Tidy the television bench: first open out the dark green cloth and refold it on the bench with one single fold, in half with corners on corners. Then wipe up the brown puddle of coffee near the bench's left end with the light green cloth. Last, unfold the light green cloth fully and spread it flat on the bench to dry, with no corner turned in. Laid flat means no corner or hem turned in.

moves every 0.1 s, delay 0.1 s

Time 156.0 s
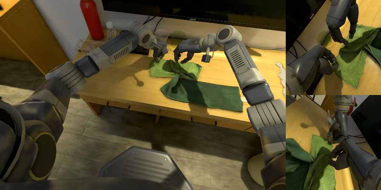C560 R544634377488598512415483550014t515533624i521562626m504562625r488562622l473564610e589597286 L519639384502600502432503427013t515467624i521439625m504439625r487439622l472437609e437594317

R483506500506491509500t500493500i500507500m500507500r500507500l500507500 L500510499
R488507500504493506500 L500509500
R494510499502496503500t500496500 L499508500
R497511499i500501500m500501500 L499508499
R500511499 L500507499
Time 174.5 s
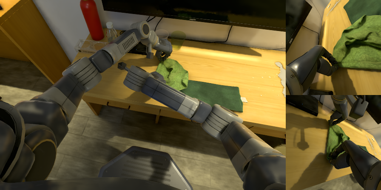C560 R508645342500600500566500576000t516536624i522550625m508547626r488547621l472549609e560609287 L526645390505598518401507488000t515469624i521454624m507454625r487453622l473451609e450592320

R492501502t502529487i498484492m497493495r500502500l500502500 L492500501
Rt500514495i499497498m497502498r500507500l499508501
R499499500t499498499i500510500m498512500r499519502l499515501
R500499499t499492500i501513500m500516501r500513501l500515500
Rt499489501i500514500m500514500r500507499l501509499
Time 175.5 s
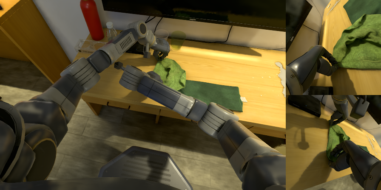C560 R505646343500600500566500576022t514528624i521565626m504565625r487565622l472567609e557608288 L523645391505598518401507488000t515469624i521454624m507454625r487453622l473451609e449593320

R486497493
R487493493
R492485494500495500500
R499476496500486500500r500501500e513494505
R510475499500478500500e528496502
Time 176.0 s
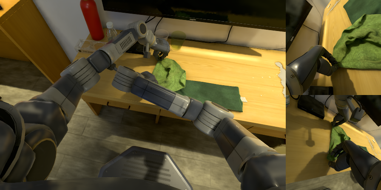C560 R500640340500600500558500582022t514528624i521565626m504565625r487565622l472568609e555606290 L523645391505598518401507488000t515469624i521454624m507454625r487453622l473451609e449593320

R521481501500474500500e540501494
R528488502500472500500t501499500i500501500m500501500r500501500l500501500e547503487
R532491503500471500500t501500500e549503481
R533492503500471500500t500499500i500502500m500501500r500502500l500502500e547502477
R533493503500471500500i500501500r500501500l500501500e544500475
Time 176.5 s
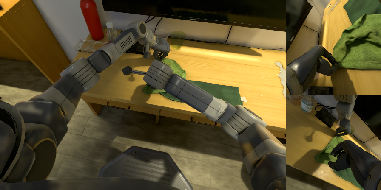C560 R513633341500600500514500599023t515528624i521566626m504566625r487566622l472568609e575607285 L523645391505598518401507488000t515469624i521454624m507454625r487453622l473451609e449593320

R532494504500472500500t500498500i500501500m500501500r500501500l500501500e540497475
R532494504500472500500t500499500e536494477
R530496506499471499500
R527500508497471497500
R524502509496472496500
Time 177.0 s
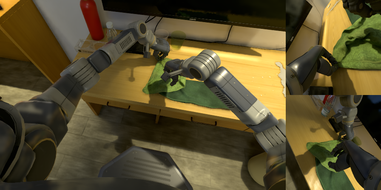C560 R530630344501600499460501592025t515527624i521567626m504567625r487568622l472569609e595604273 L523645391505598518401507488000t515469624i521454624m507454625r487453622l473451609e449593320

R523503509496472496500
R522504509496471496500
R522505508496471496500
R522504508496472496500
R522504509496472496500
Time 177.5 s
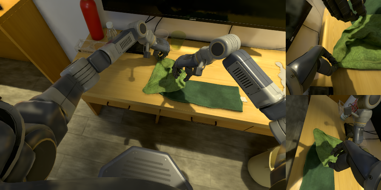C560 R543633349511599494419512558025t515527624i521567626m504567625r487568622l472569609e601595276 L523645391505598518401507488000t515469624i521454624m507454625r487453622l473451609e449593320

R515503507497479497500
R506501502499490499500
hold
hold
hold
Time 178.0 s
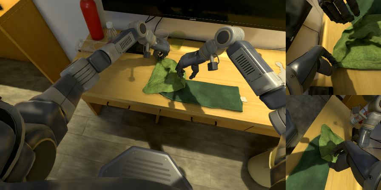C560 R549634352515599494408516535025t515527624i521567626m504567625r487568622l472569609e600591281 L523645391505598518401507488000t515469624i521454624m507454625r487453622l473451609e449593320

hold
R498505499501498502500t500497500i500503500m500503500r500503500l500503500
R497510498502496505500i500504500m500504500r500504500l500504500e500507494
R497512497503495507500t500495500i500505500m500505500r501505500l500505500
R497512498503495507500
